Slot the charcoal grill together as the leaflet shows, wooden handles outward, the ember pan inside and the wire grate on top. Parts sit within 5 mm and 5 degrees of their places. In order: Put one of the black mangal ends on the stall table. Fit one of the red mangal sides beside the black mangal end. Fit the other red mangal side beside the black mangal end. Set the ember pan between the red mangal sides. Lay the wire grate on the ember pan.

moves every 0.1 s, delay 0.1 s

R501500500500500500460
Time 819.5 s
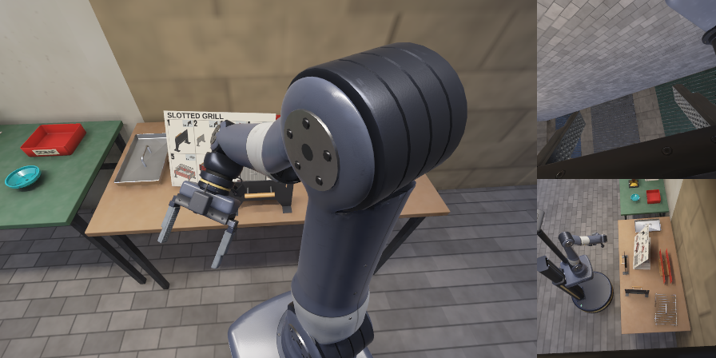C549 R457613300463560429591509460110e513527284

R502501504502501498460
R505504511504503496460
R508506518506505493460
R510508524509506490460
R511510527511507488460
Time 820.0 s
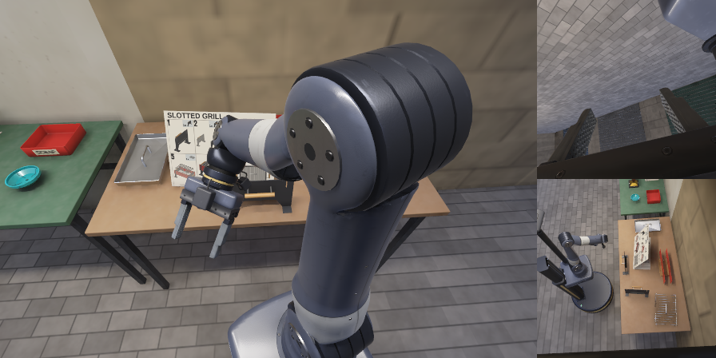C549 R460615306464568435590505456076e514527284

R512511529511508488460
R513511530511508488464
R513511531511508487500
R513510530511507487500
R513510530512507487500
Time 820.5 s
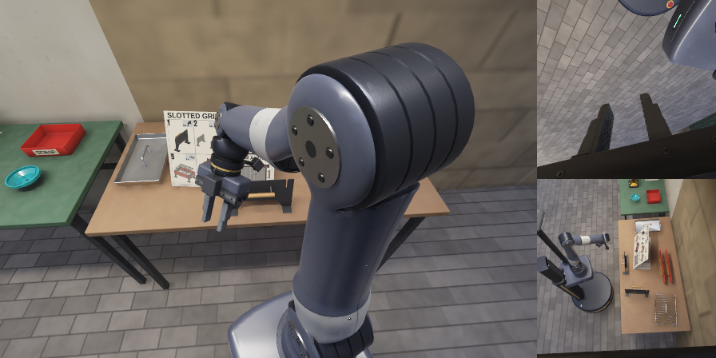C549 R466621322475586455582494443031e514527284

R514510530512508487500
R514510529511508488500
R514510531512508488500
R514509530512508487500
R514508529511507487500
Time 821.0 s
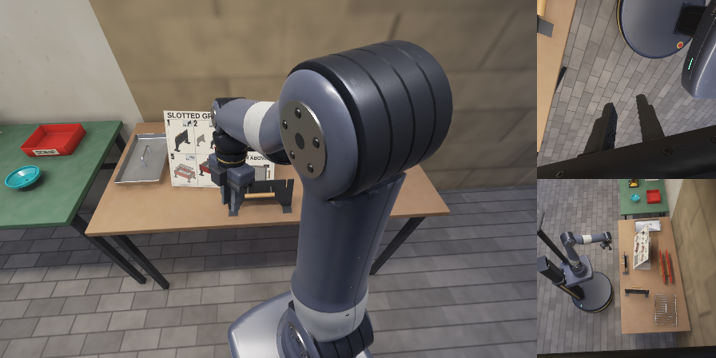C549 R473626338490596476571490431027e513527287

R514508530511507487500
R514509530512508487500
R514509530512508487500
R514508529511508488500
R515507529511508488500
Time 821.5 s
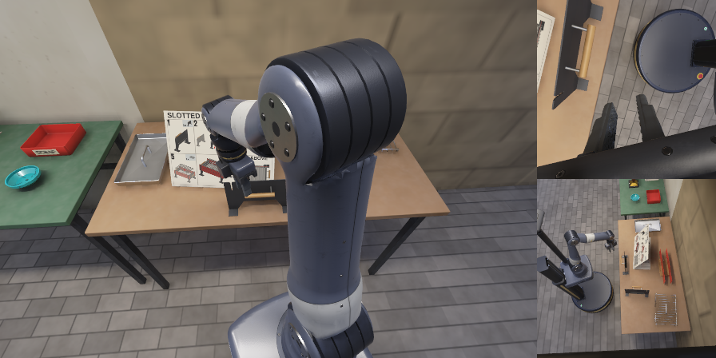C549 R481631356515599498556490418027e509529293

R515507529512507487500
R515507529512507487500
R513506528511507488500
R513506525510507489500
R510504519508505491500
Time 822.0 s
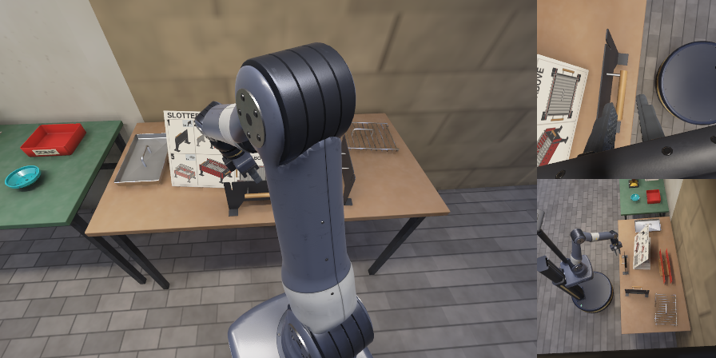C549 R489635371538592514542496409027e503533302

R508503515506504493500
R505501509504503496500
R503501503
hold
hold
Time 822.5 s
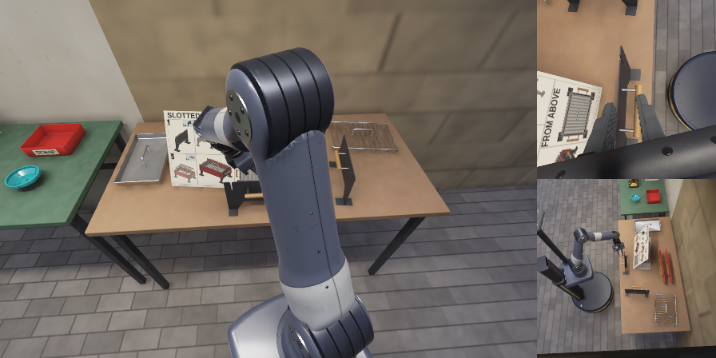C549 R492637377546587518536500407027e500536308

R501499499
hold
hold
R502499499
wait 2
R501501500
R500506502500504499500
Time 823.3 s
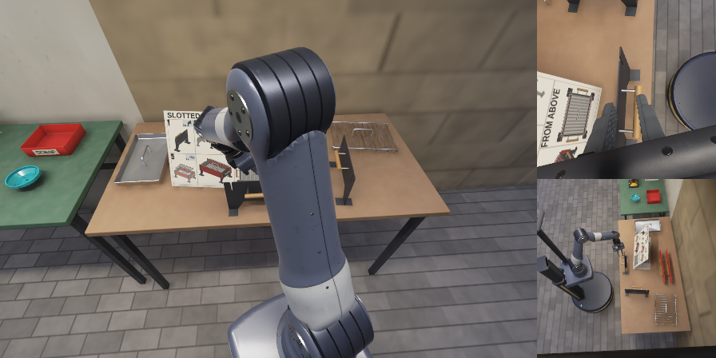C549 R492636377546587518536500407027e500536307

R499513506500508499500
R498519509500511499500
R498523510501514498500
R497525511501515498500
R498527511501514499500
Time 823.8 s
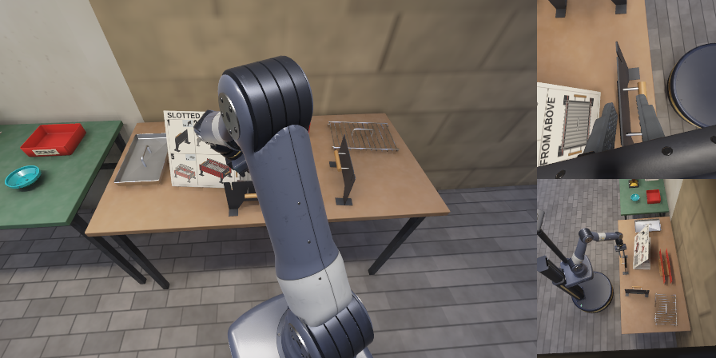C549 R491644380551586510521500402027e495543316

R502530506500509499500
R505534502500504500500
R505530500
R505520500
R503511499
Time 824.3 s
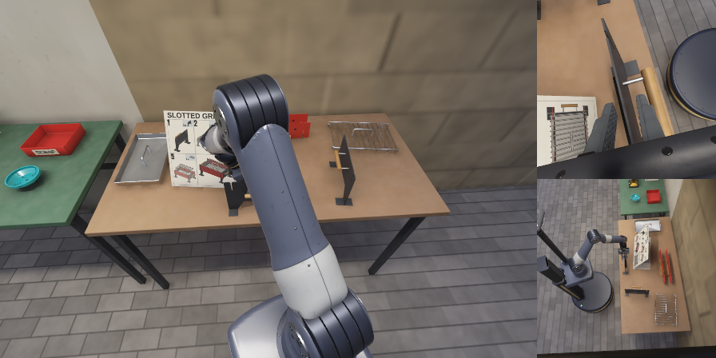C549 R492661384553585503506500400027e490553328

hold
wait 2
R501499500
hold
R501499500
hold
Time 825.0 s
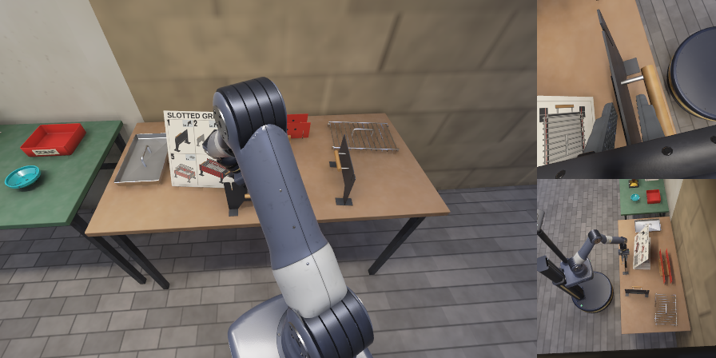C549 R492664384553585503506500400027e490555329

hold
R501499500500500500474
hold
hold
hold
hold
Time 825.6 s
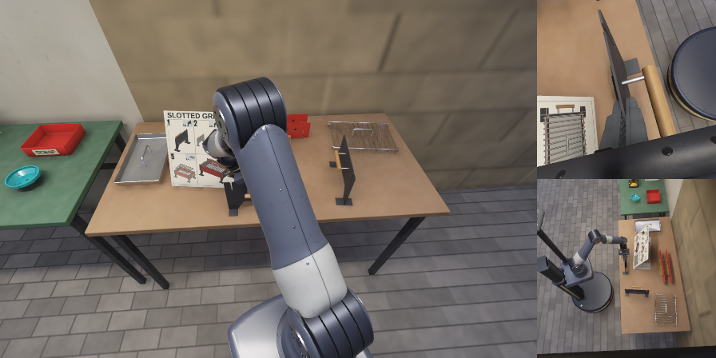C549 R492664384553585503506500400003e490555329

hold
R500498499
R500490499
R500481500
R501477500
R500478499
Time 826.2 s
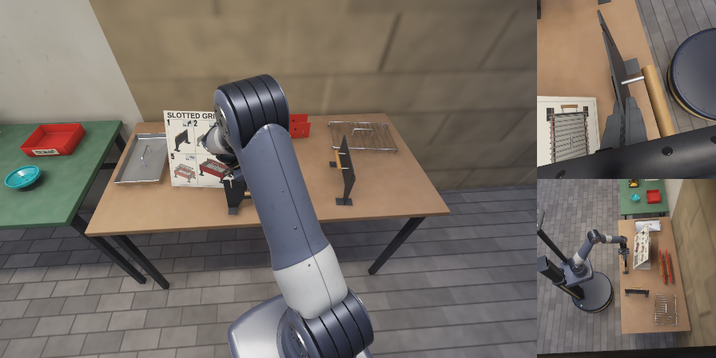C549 R492660384553585503506500400003e491553328

R500486499
hold
hold
hold
hold
hold
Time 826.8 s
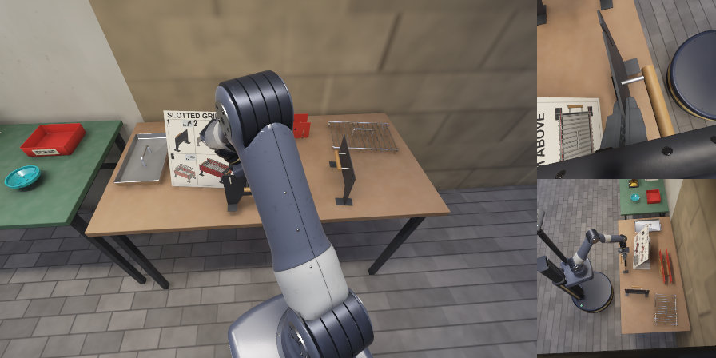C549 R492655384553585503506500400003e492551325

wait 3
R509489499500497500500
R519481499500494500500
R527473500500491500500
R532468501500489499500
R536464502500488500500
R537463501500488500500
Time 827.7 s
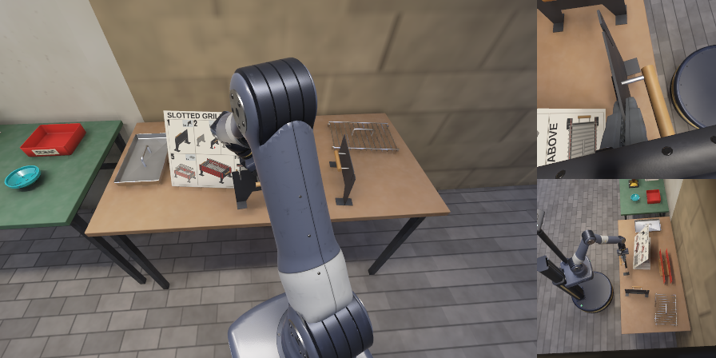C549 R503645384552585510520500402003e500542318

R538463501500487500500
R538463502500487500500
R539462502500487500500
R537462501500487499500
R537462501500487499500
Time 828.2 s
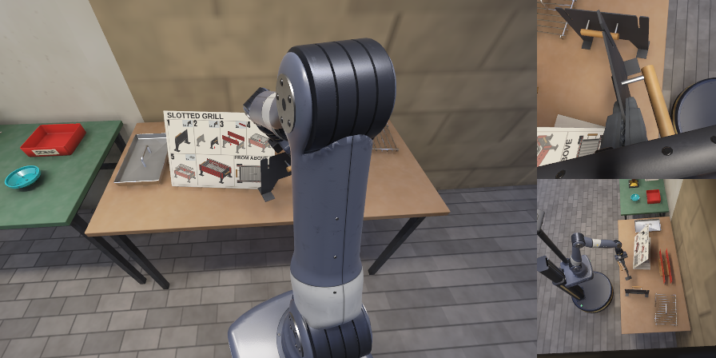C549 R524626386547585523543500410003e513532302

R538463501500487500500
R541467501500487500500
R543471502500486499500
R544480502500485499500
R546489502501484500500
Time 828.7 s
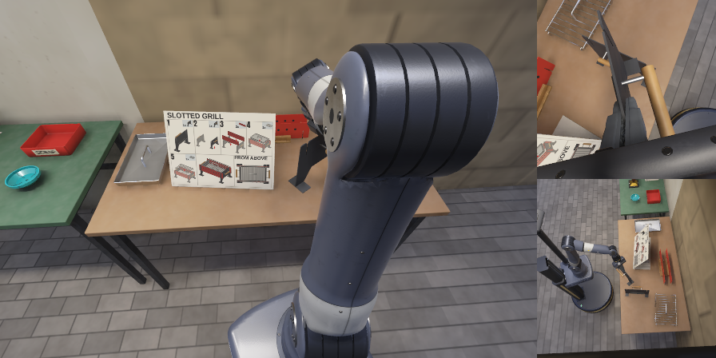C549 R546609386540585534565500424003e522527288

R546501501501484500500
R544509500500485499500
R542519500499485499500
R538526501499486499500
R537530500500487499500
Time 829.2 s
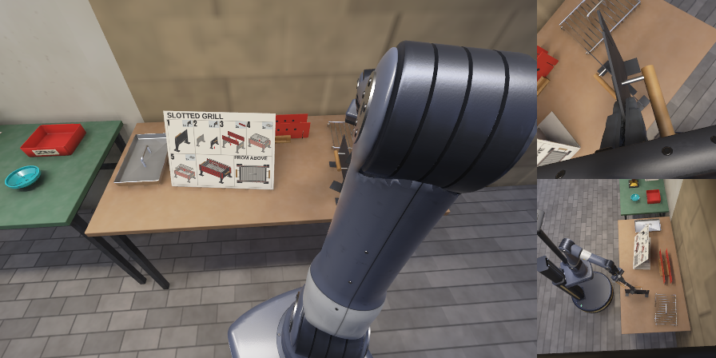C549 R570611387527585545585500448003e528527288

R534530500500488500500
R533530499499489500500
R534530500499489499500
R533530499500488499500
R534531499500487500500
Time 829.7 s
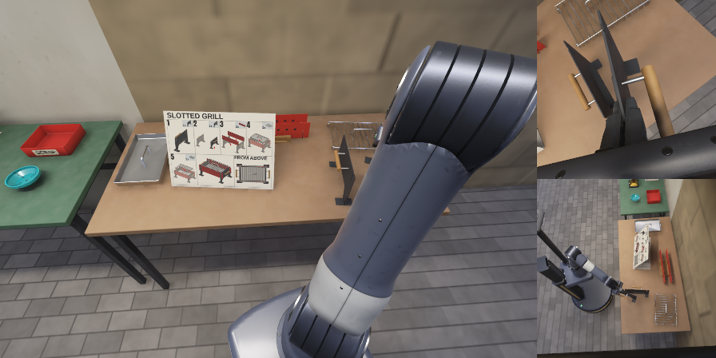C549 R590629388517585550595500469003e541533300

R536532499499487500500
R536532499499487500500
R532529499500488499500
R528524499500490499500
R522518499500492500500
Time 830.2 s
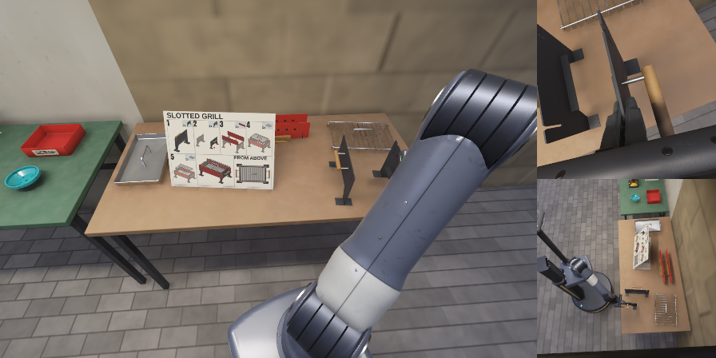C549 R609647388503585553600500493003e560545310

R515513499500495500500
R507505498
R502500498500499499500
hold
hold
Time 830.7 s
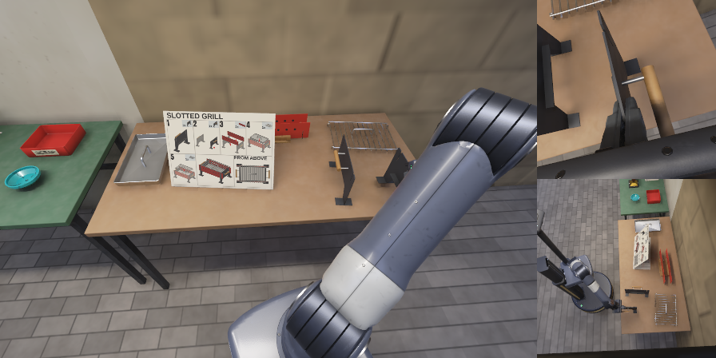C549 R616654388499585552600500502003e568551313

hold
hold
R498496499
hold
R498497499501500500500
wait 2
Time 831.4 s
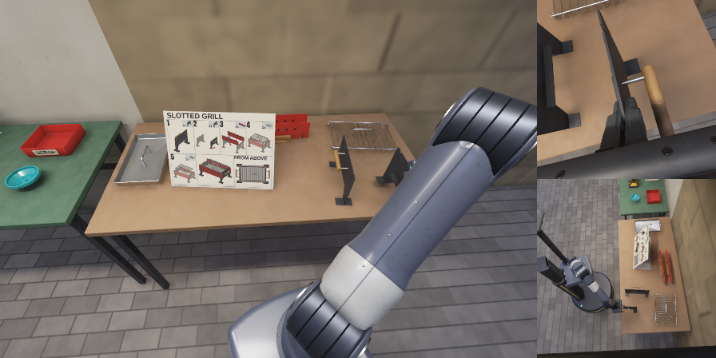C549 R616654388499585553600500503003e568551313

R499497499
R505498503
R514499509500501500500
R525500516500502500500
R533500523501503499500
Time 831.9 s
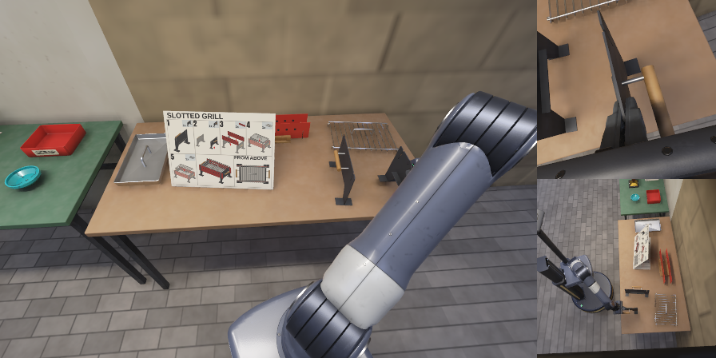C549 R620655391499585553600500502003e570553314

R539501527502503499500
R542501529501503499500
R542501528501503500500
R541501528502503500500
R537502524502503499500
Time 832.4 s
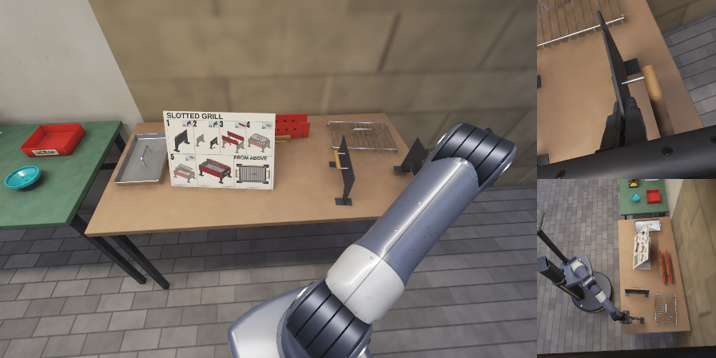C549 R642657406501585553600501497003e581572323

R529504519
R518506512501501499500
R507508505501501499500
R501508500
R499507499
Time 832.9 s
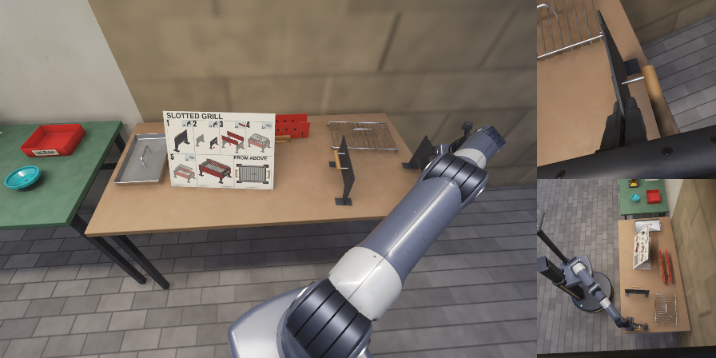C549 R653662413504584554600500494003e588594328

R499505498
R499503498
hold
hold
R500503499500500500516
R500502499
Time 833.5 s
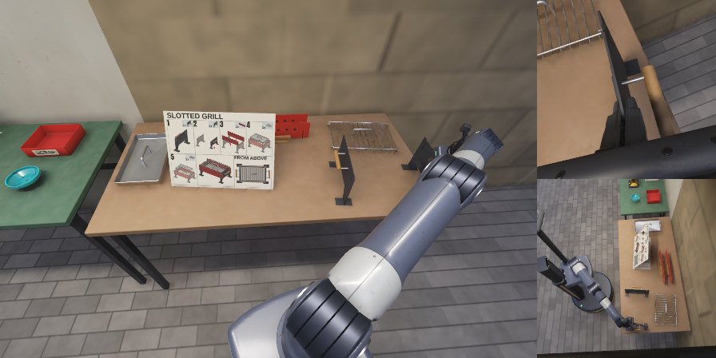C549 R653663413504584554600500494003e588595328

hold
R499499500
hold
hold
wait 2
R499488497500500500506
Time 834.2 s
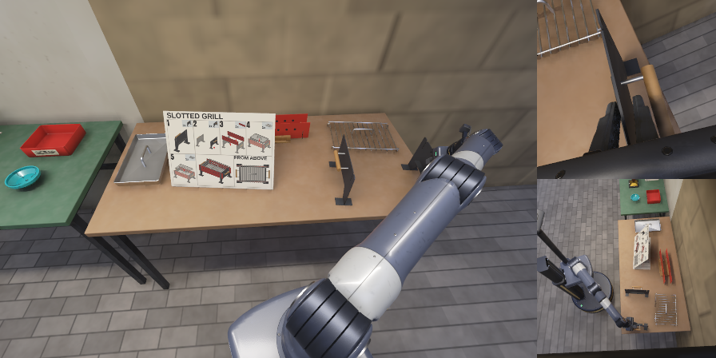C549 R653664413504584554600500494019e588595328

R499477495
R499467493
R496464493
R483469495500503500500
R468477498500506500500
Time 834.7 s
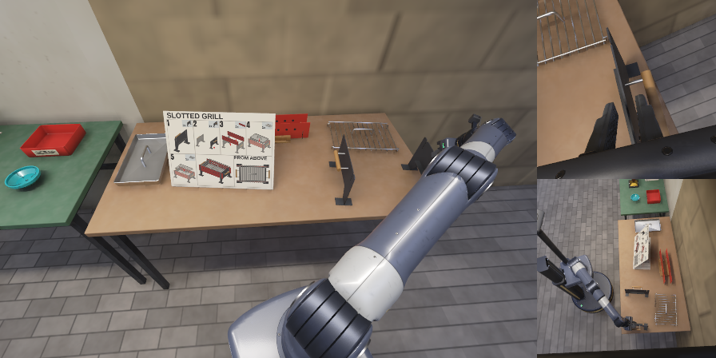C549 R652652411504584554600500494025e586586326

R457488501500508500500
R453496503499510501500
R453501504499510501500
R454501504499509500500
R458501503500508500500
